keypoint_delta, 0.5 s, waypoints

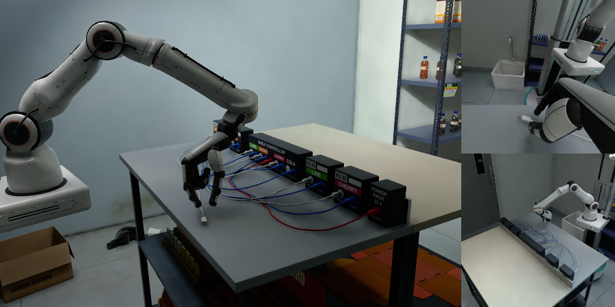R -87 436 1047, 7 93 -37, -100 5 -5, 7, tips 21 46 177, 22 87 178, 9 62 105, -14 57 94, -30 55 85. Base. Camera 492, -1 28 96, 100 4 0

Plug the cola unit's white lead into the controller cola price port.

R496535475495499499504499500t500500500i499501500m500500500r500500500l500500500 B500500500
